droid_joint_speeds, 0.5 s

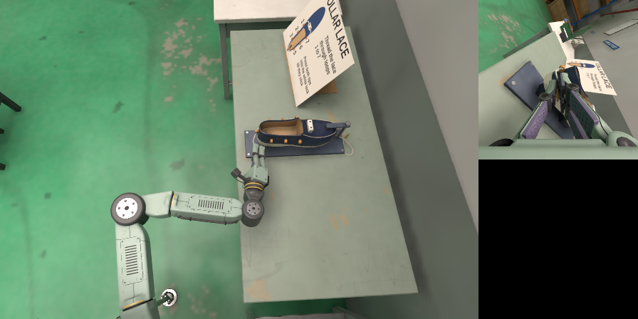R joints -62 92 94 116 -14 -88 21, 860 174 121, 78 57 -25, 43 -21 88, 5. Torso joints 605. Base. Camera 532 -35 1024, 27 24 -93, 67 -74 0

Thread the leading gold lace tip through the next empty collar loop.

[0.29, -0.14, 0.09, -0.28, 0.46, -0.37, -0.41, 1.00, 0.000, 0.000, 0.000, 0.000]
